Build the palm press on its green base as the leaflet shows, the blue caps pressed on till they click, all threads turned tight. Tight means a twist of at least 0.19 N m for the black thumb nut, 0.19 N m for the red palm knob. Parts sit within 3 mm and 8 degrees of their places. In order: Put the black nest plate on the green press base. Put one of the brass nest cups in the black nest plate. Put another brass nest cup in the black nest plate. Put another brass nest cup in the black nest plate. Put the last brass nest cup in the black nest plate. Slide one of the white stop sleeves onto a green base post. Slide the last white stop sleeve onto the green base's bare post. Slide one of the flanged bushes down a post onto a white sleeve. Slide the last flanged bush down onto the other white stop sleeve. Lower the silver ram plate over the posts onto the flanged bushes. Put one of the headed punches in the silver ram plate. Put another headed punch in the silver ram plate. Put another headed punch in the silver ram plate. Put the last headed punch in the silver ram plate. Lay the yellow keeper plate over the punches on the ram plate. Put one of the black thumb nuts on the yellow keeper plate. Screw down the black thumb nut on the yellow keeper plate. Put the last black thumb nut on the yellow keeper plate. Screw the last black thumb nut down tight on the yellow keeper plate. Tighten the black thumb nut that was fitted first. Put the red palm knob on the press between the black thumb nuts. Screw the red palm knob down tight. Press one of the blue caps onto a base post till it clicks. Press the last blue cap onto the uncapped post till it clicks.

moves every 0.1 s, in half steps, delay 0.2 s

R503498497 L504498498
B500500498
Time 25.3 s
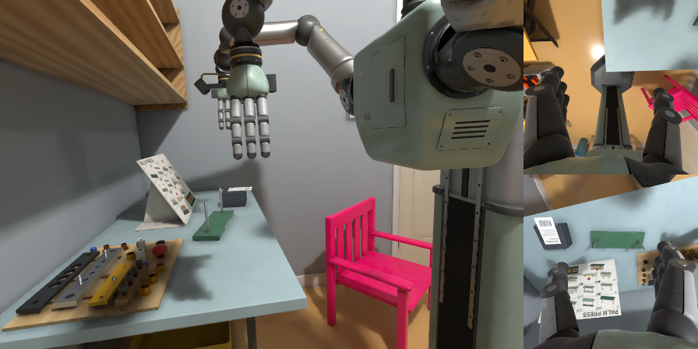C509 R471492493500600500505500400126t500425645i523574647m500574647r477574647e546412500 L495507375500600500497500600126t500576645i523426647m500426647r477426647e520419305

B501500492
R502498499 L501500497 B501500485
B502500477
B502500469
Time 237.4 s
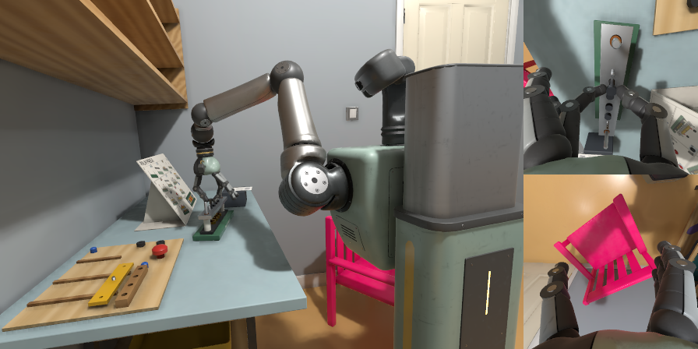C509 R656551544500600500404500472126t500425645i523574647m500574647r477574647e681472473 L451555474504600499400504506012t500517645i523413640m500487647r477411640e520462447

L500508498
L500508498
L500508498
L500508498
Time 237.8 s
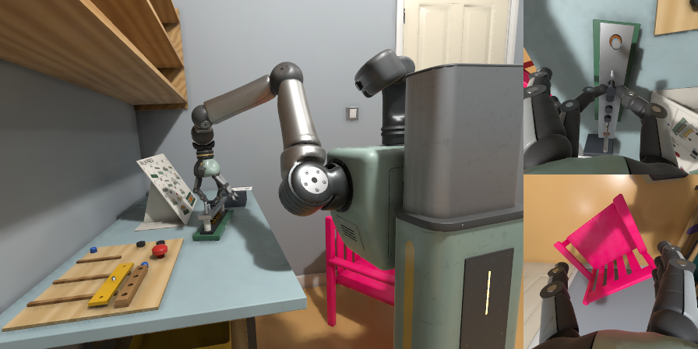C509 R656552544500600500404500472126t500425645i523574647m500574647r477574647e681472473 L451557474504600499400504506012t500516645i523414641m500487647r477411640e520463448

L500510498
L500510498
L500508498
hold
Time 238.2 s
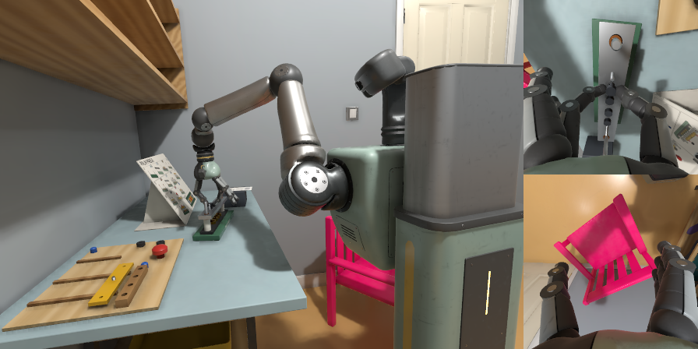C509 R656552544500600500404500472126t500425645i523574647m500574647r477574647e681472473 L451559474504600499400504506012t500516645i523414641m500487647r477411640e520464449

hold
Lt500495499r500496497
L500498498500502500500t500498499m500503499r500498499
Lt500501500m500500501r500499500
L500500498500502500500m500499500
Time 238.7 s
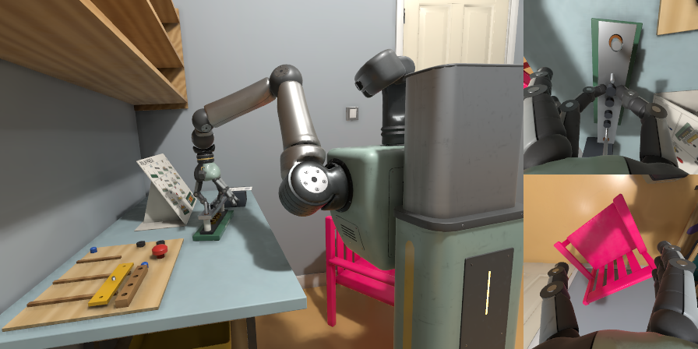C509 R656551544500600500404500472126t500425645i523574647m500574647r477574647e681472473 L451560474504600499400504507012t500516645i523414641m500487647r477411640e520464450

Lt500501500
Lt500501500m500499499
Lt500502500m500498500
Lt500505500m500496500r500499499
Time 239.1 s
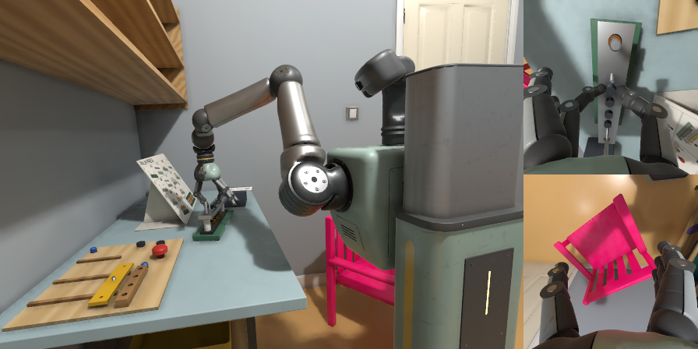C509 R656552544500600500404500472126t500425645i523574647m500574647r477574647e681472473 L451560474504600498400504508014t500517645i523414641m500485647r477412641e520464450

Lt500505500m500497500
Lt500505500
L500498498t500504500
L500490498t500501500i500496498m500499500r500493495e496494491
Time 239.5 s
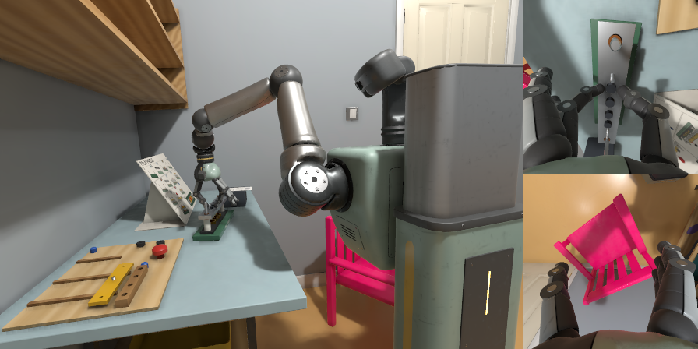C509 R656552544500600500404500472126t500425645i523574647m500574647r477574647e681472473 L451560474504600498400504508021t500521645i523414641m500482647r477414642e520464450

L499484496500498500500t500498500i500490494r500491494
L499488496i500488491r500486490
Li500491493
Lr500494495
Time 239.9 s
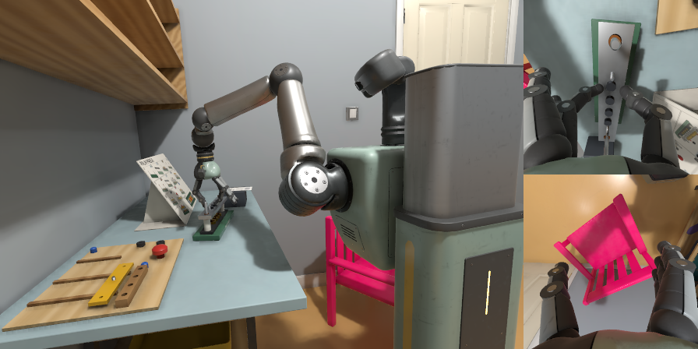C509 R656551544500600500404500472126t500425645i523574647m500574647r477574647e681472473 L451558474504600498400504507023t500522645i523407637m500481647r477411640e520463448

Lr500496496
Li500492493r500496496
Lt500508503i500496497m500492502r500499500
Lt500522505i500506504m500474504r500509507
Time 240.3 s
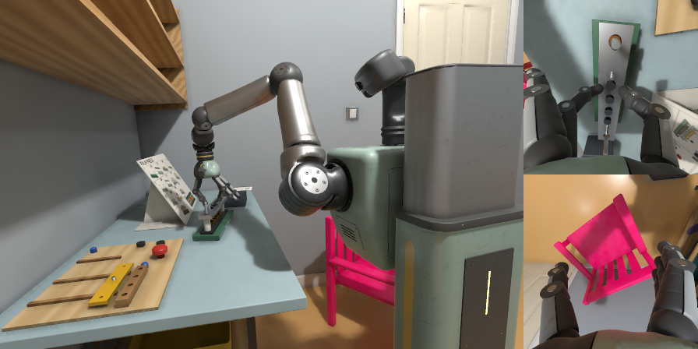C509 R656552544500600500404500472126t500425645i523574647m500574647r477574647e681472473 L451558474504600498400504507022t500521645i523404635m500481647r477402633e520463448

Lt500544503i500519511m500463503r500520513
Lt500546499i500519511m500453497r500522513
Lt500539495i500513507r500518509
Lt500522495i500509503
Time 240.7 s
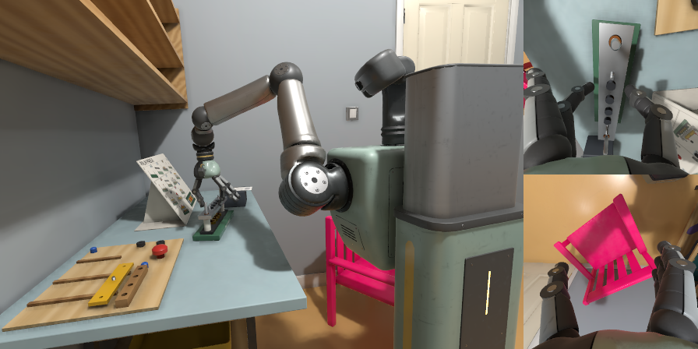C509 R656552544500600500404500472126t500425645i523574647m500574647r477574647e681472473 L451558474504600498400504507074t500546650i523413641m500454651r477412640e520463448

Lt500511497
Lt500505498
L499496496t500501499i500503501m500502500r500502500
L496482491t500496499i500505500m500506500r500506500
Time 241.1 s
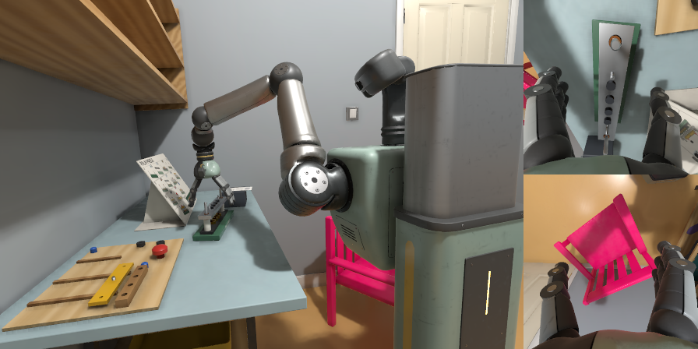C509 R656552544500600500404500472126t500425645i523574647m500574647r477574647e681472473 L451558474504600498400504507126t500574646i523426646m500427647r477425646e520463448

L491466479502498500500t500493499i500509500m500509500r500509500
L483456461502496500500t500490500i500511500m500510500r500510500
L473456442500496500500t500490500i500511500m500510500r500510500
L463466424500494500500t500491500i500510500m500511500r500510500
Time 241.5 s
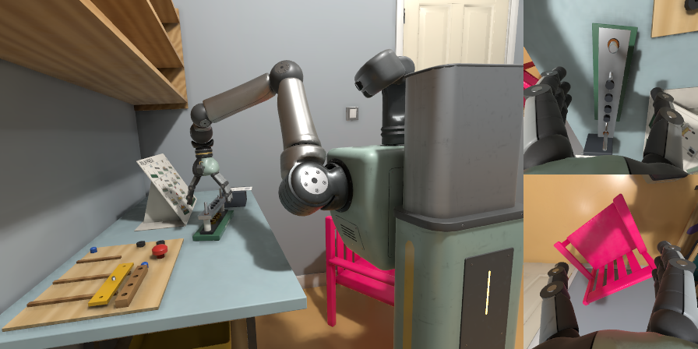C509 R656552544500600500404500472126t500425645i523574647m500574647r477574647e681472473 L450553471504600499400504506117t500569645i523433647m500434647r477433647e520461444

L456482407500494502500t500493500i500511500m500511500r500511500
L454498399500494502500t500494500i500511500m500511500r500512500
L454510399500492500500t500494499i500512500m500511500r500512500
L454518401498492500500t500493499i500512500m500512500r500511500
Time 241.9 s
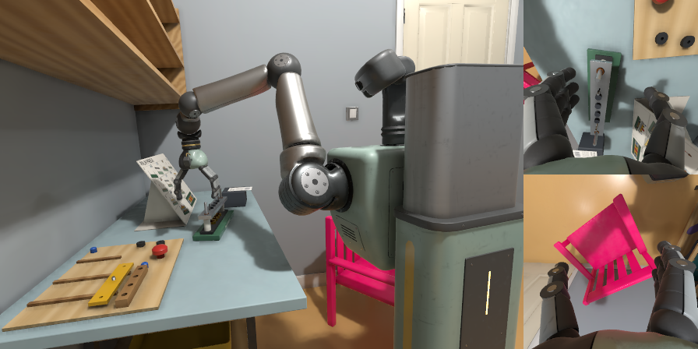C509 R656551544500600500404500472126t500425645i523574647m500574647r477574647e681472473 L442547453503600500400503502095t500560645i523446647m500447647r477446647e515459440

L452524400498492502500t500492499i500512500m500512500r500511500e454506494
L455528405500494502500t500491500i500512500m500512500r500512500
L457530403500494502500t500490500i500512500m500511500r500512500
L454534401498492502500t500489500i500505500m500505500r500505500
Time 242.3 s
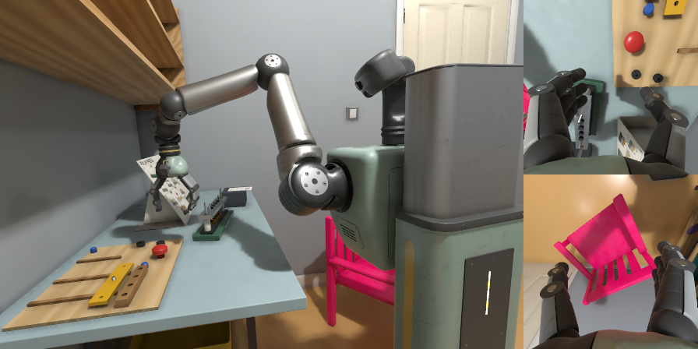C509 R656552544500600500404500472126t500425645i523574647m500574647r477574647e681472473 L431551432502600500400502496074t500552645i523459647m500460647r477459647e505459438

L455534403498492502500t500489500i500505500m500504500r500505500
L458534407498494502500t500490500r500503500
L458532409498494502500t500489500
L462528418500494502500t500495499i500504499m500504499r500504499
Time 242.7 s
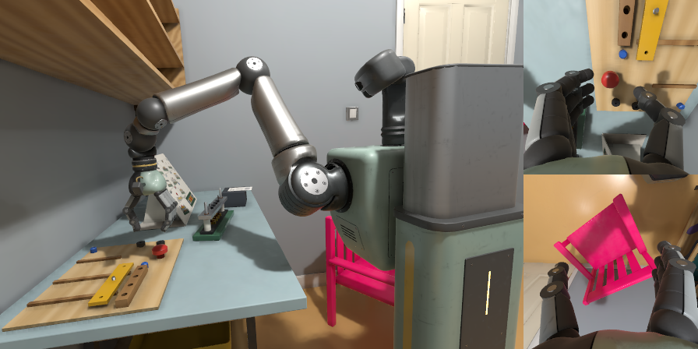C509 R656551544500600500404500472126t500425645i523574647m500574647r477574647e681472473 L421559411502600501400502491056t500541645i523468647m500468647r477467647e490463433

L468524427500496502500t500499500i500501500m500501500r500501500
L474520438498496502500t500498500
L478514454498496502500t500496500i500501500m500501500r500501500
L485510466t500488498i500505499m500505499r500505499
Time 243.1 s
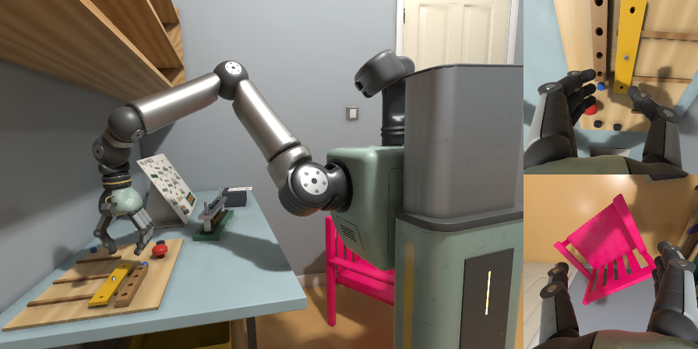C509 R656551544500600500404500472126t500425645i523574647m500574647r477574647e681472473 L413565394501600501401501487047t500535645i523470646m500470646r477470646e478466426

L491506475500498500500t500498500i500499500m500499500r500499500
L497502486m500498500r500499500
hold
hold
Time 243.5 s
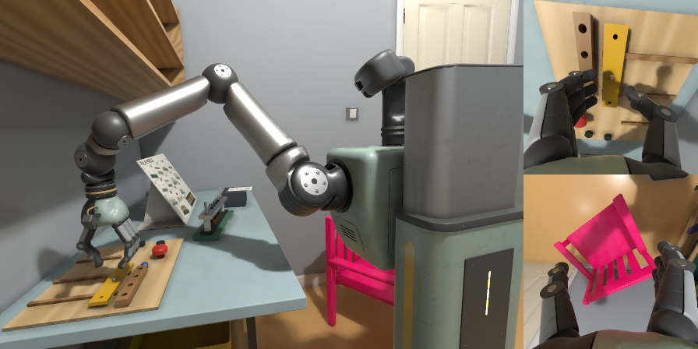C509 R656551544500600500404500472126t500425645i523574647m500574647r477574647e681472473 L410567388501600501401501485040t500529644i523472646m500472646r477472646e474468423

Lr500499500
hold
hold
hold
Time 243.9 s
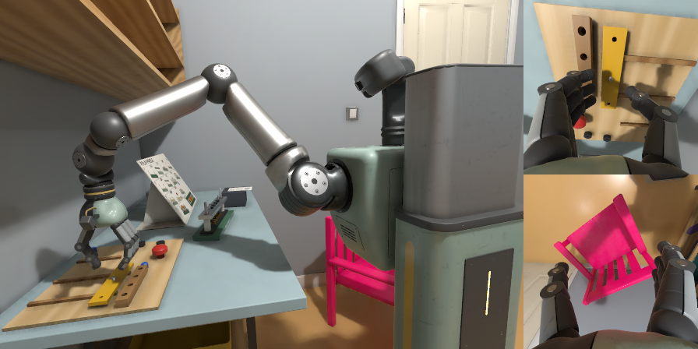C509 R656551544500600500404500472126t500425645i523574647m500574647r477574647e681472473 L410567388500600500401500485045t500532645i523469646m500469646r477470646e474468423

L502498500
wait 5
L500510498
L500522498
L500532498
L498534498500500502500e486510501
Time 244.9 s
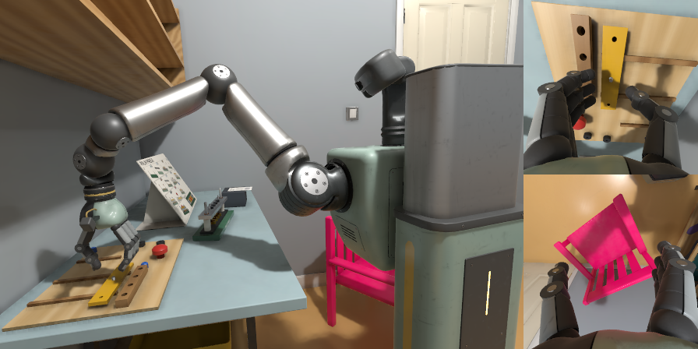C509 R656551544500600500404500472126t500425645i523574647m500574647r477574647e681472473 L410569388500600500401500485045t500532645i523469646m500469646r477470646e473469423

L498532498
L498526498
L495518497
L495512497
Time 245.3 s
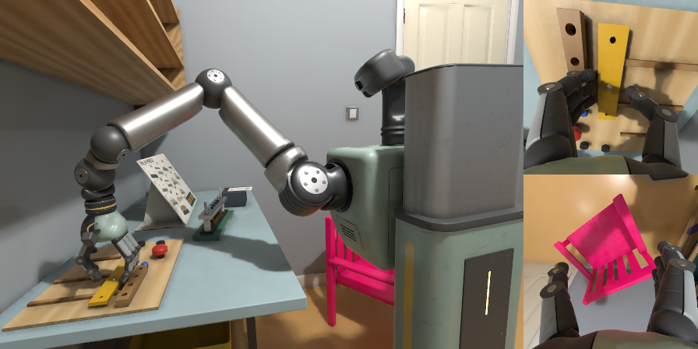C509 R656551544500600500404500472126t500425645i523574647m500574647r477574647e681472473 L409576388500600501401500485044t500532645i523470646m500470646r477470646e470471423

hold
hold
hold
Lt500497500i500503500m500503500r500503500
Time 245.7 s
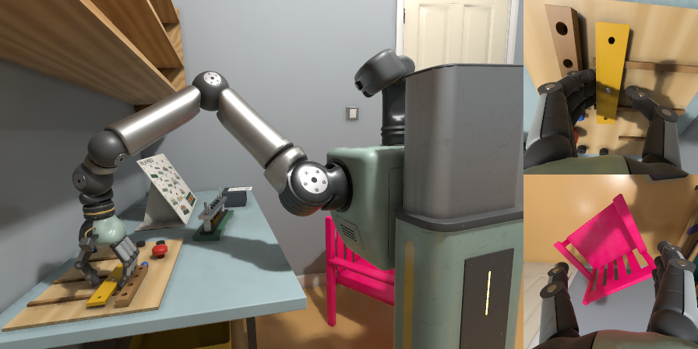C509 R656551544500600500404500472126t500425645i523574647m500574647r477574647e681472473 L408578387500600501401500485044t500532645i523470646m500470646r477470646e469472423

Lt500495500i500504500m500504500r500504500
Li500504500m500504500r500504500
Lt500495500i500504500m500504500r500504500
Lt500495500i500504500m500504500r500504500
Lt500500501i500499500m500499500r500499500
Lt500492497i500503499m500503499r500503499
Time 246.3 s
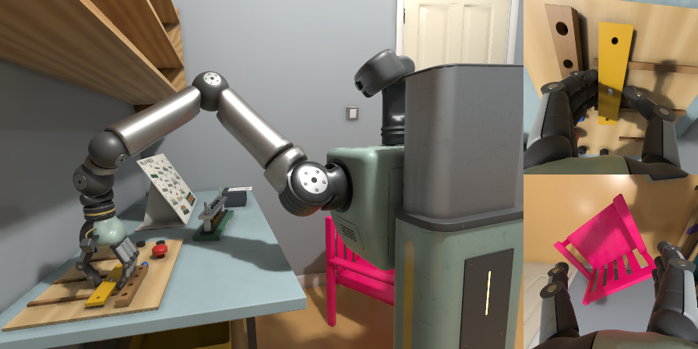C509 R656551544500600500404500472126t500425645i523574647m500574647r477574647e681472473 L408578387500600501401500485035t500527645i523474646m500474646r477474646e469472423

Lt500482494i500508498m500508498r500508498
Lt500478491i500511497m500511497r500511497
Lt500481492
Lt500481493i500512497m500512497r500512497
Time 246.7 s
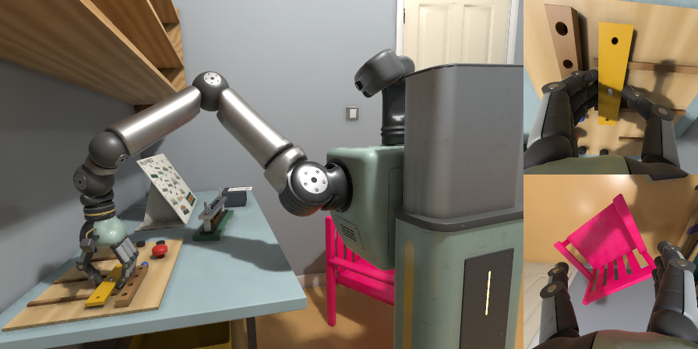C509 R656551544500600500404500472126t500425645i523574647m500574647r477574647e681472473 L408578387500600501401500485031t500524644i523475646m500475646r477475646e469472423

Lt500482493
Lt500483494i500511497m500511497r500511497
L502492502
L506480507
L512468518500502500500
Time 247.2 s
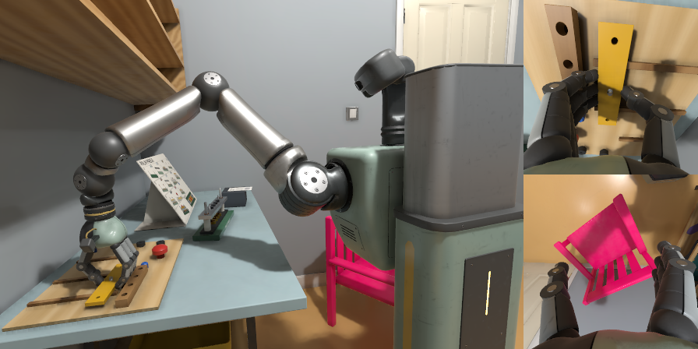C509 R656551544500600500404500472126t500425645i523574647m500574647r477574647e681472473 L408578388500600501401500485031t500524644i523476646m500475646r477475646e469472423

L522462534
L529456551500504500500
L539452565500506500500t500484495i500510498m500510498r500510498
L543452575
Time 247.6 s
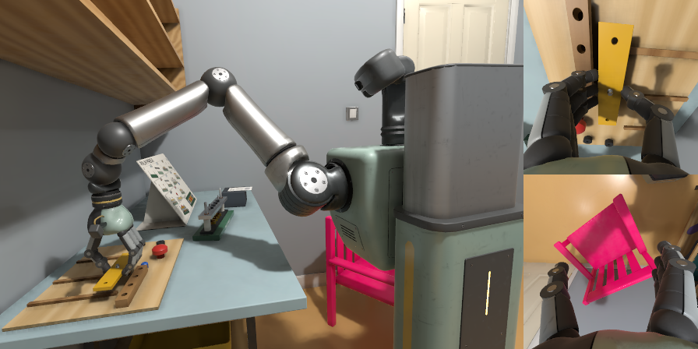C509 R656551544500600500404500472126t500425645i523574647m500574647r477574647e681472473 L412570395500600500401500487031t500524644i523476646m500475646r477475646e477468428

L545452578500504500500
L546454580502506500500
L549456584502506500500t500485495i500509498m500509498r500509498e576480521
L549458584500506500500i500508498m500508498r500508498e575482517
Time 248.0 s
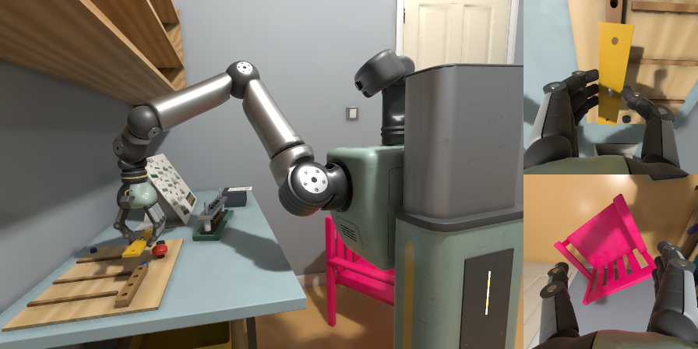C509 R656551544500600500404500472126t500425645i523574647m500574647r477574647e681472473 L422560412499600500400499491031t500524644i523476646m500476646r477476646e493463436

L549460584500506498500t500486496
L547464586502506498500
L549468586502506500500t500487496i500507498m500507498r500507498
L549470588502506500500
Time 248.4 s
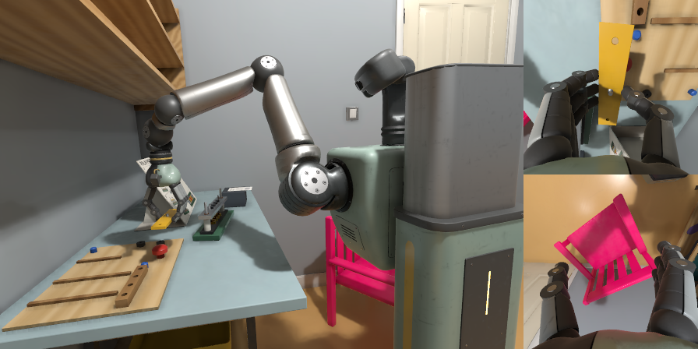C509 R656551544500600500404500472126t500425645i523574647m500574647r477574647e681472473 L433552431500600500400500495031t500525644i523476646m500476646r477476646e509460440

L549474588502506500500
L549478588502506500500t500487496
L549482588500506500500
L550488590500506498500
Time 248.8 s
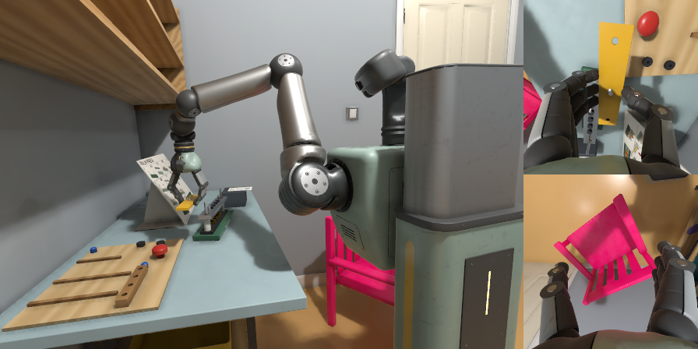C509 R656552544500600500404500472126t500425645i523574647m500574647r477574647e681472473 L444547450499600500400499500031t500525645i523476646m500476646r477476646e521459442

L547498586502506498500e523502501
L543506577502506500500e517504503
L537512566502506500500
L530518555
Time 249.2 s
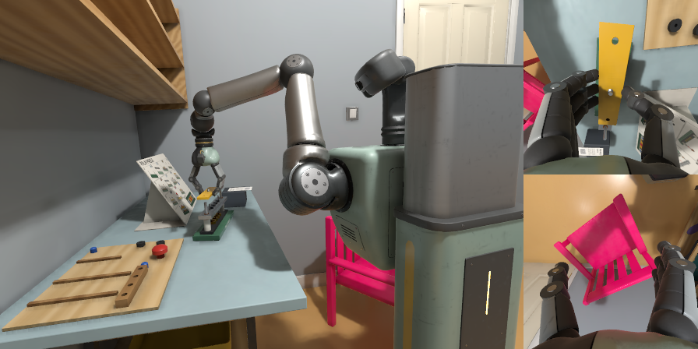C509 R656552544500600500404500472126t500425645i523574647m500574647r477574647e681472473 L454546470499600500400499504031t500525645i523476646m500476646r477476646e528460443

L523522542502502500500
L516520529
L510516518502502500500
L506510509
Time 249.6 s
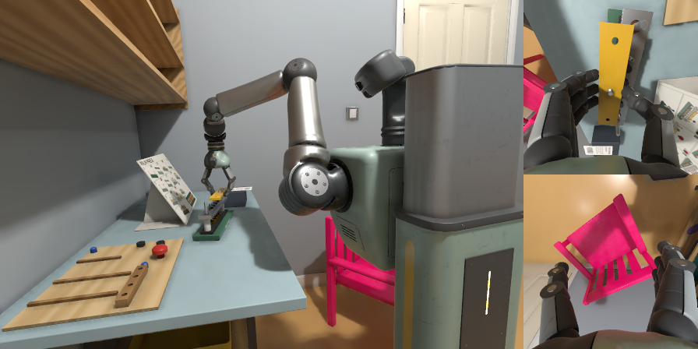C509 R656552544500600500404500472126t500425645i523574647m500574647r477574647e681472473 L460551480499600500400499506031t500525645i523476646m500476646r477476646e530462446

hold
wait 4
L499500496
hold
hold
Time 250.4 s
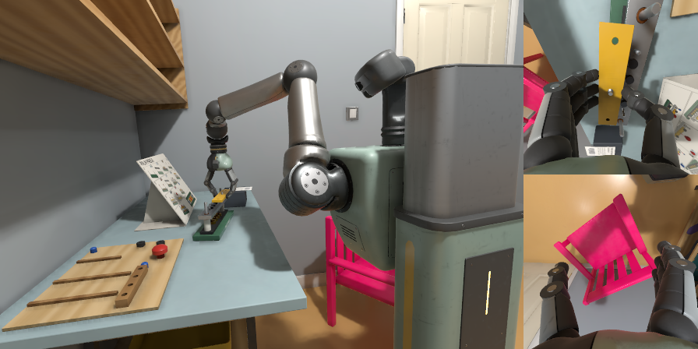C509 R656552544500600500404500472126t500425645i523574647m500574647r477574647e681472473 L461552481500600501400500507031t500525645i523476646m500476646r477476646e530462447

hold
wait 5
L488498503
L477500509
L470500511
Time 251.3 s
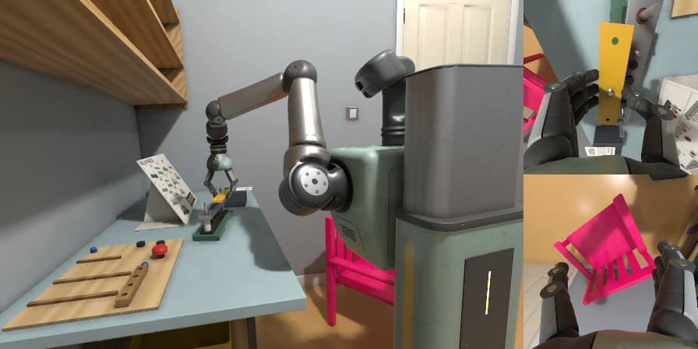C509 R656552544500600500404500472126t500425645i523574647m500574647r477574647e681472473 L460552481500600501400500507031t500525645i523476646m500476646r477476646e529463447

L470500511500500498500
L475502509
L483504506
L487504505
